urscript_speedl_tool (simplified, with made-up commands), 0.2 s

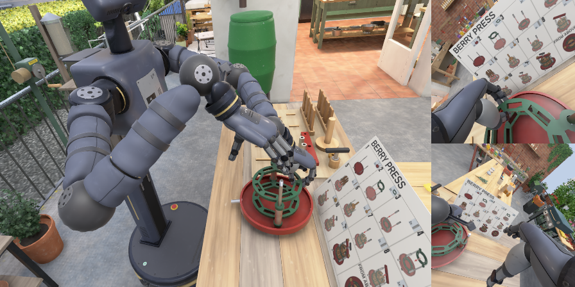R 60 359 414, 0 100 0, 96 0 -28, 96, tips 15 -12 123, 21 106 124, 4 106 125, -13 107 122, -28 104 102. L 214 605 571, -6 100 0, -99 -6 10, 17, tips 14 -30 124, 23 -61 125, 5 -62 125, -10 -43 56, -22 -42 51. Base. Camera 745, -6 59 80, 100 10 0

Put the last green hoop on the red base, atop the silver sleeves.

right: speedl(in_tool([0.000, 0.000, 0.000, 0.00, 0.00, 0.00]), a=5)
right: rq_move(0)
right: set_thumb([0.000, 0.000, 0.000])
right: set_index([0.000, 0.000, 0.000])
right: set_middle([0.000, 0.000, 0.000])
right: set_ring([0.000, 0.000, 0.000])
right: set_little([0.000, 0.000, 0.000])
left: speedl(in_tool([0.000, 0.000, 0.000, 0.00, 0.00, 0.00]), a=5)
left: rq_move(251)
left: set_thumb([0.000, 0.000, 0.000])
left: set_index([0.000, 0.000, 0.000])
left: set_middle([0.000, 0.000, 0.000])
left: set_ring([0.000, 0.000, 0.000])
left: set_little([0.000, 0.000, 0.000])
set_base([0.000, 0.000, 0.00])
